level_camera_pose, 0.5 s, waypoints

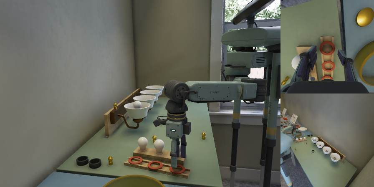R 115 394 709, 0 100 0, -43 0 -90, 64. Base. Camera 454, -1 21 98, 100 5 0
R529598427500600500457500410064 B500500500

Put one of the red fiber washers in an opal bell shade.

R529606427
